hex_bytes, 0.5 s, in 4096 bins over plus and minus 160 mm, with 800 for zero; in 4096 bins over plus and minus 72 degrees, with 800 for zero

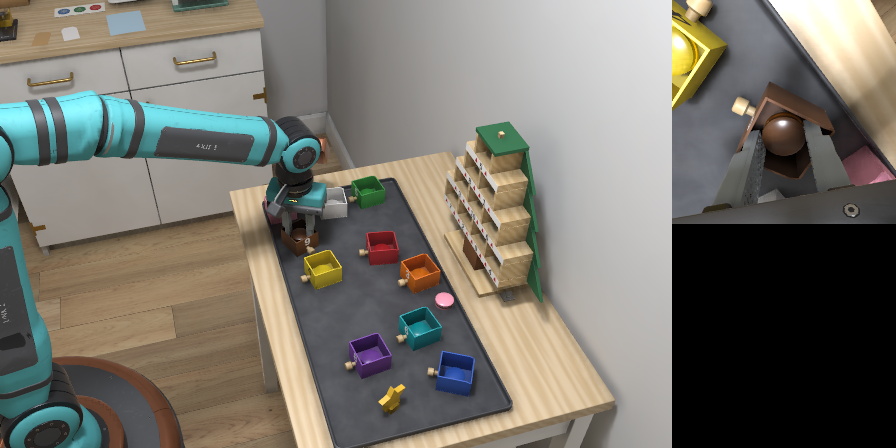R -83 1008 1068, 1 100 3, -98 0 20, 34. Camera 1050, -1 68 73, 100 1 0

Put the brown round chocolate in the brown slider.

7C675F82A7FE80889DB7A
